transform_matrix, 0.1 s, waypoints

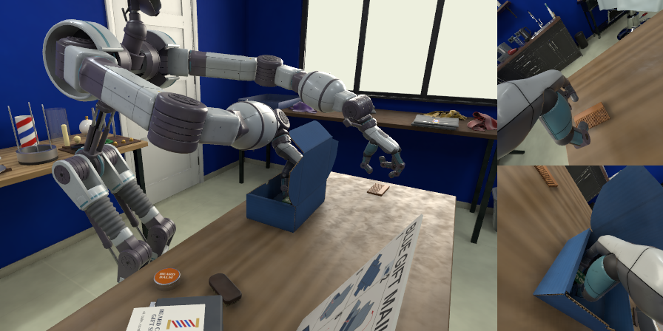R 723 -71 27, -10 -35 -93, 96 -28 0, 30, tips 21 32 154, 29 82 154, 5 83 155. L 1001 131 63, 0 -1 -100, -94 33 -1, 34, tips 23 -20 139, 23 -96 141, 8 -54 93. Base. Camera 853 -1024 461, -27 90 -33, 96 29 1
right matrix: 0.256 0.961 -0.104 0.723 0.894 -0.277 -0.351 -0.071 -0.366 -0.003 -0.930 0.027; gripper: 0.030; thumb: 0.021 0.032 0.154; index: 0.029 0.082 0.154; middle: 0.005 0.083 0.155
left matrix: -0.334 -0.943 0.005 1.001 -0.943 0.334 -0.005 0.131 0.003 -0.006 -1.000 0.063; gripper: 0.034; thumb: 0.023 -0.020 0.139; index: 0.023 -0.096 0.141; middle: 0.008 -0.054 0.093
base: 0.000 0.000 0.000

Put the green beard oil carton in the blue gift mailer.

right matrix: 0.256 0.961 -0.105 0.723 0.894 -0.276 -0.351 -0.071 -0.367 -0.004 -0.930 0.026; gripper: 0.032; thumb: 0.021 0.031 0.153; index: 0.029 0.085 0.154; middle: 0.005 0.085 0.155
left gripper: 0.035
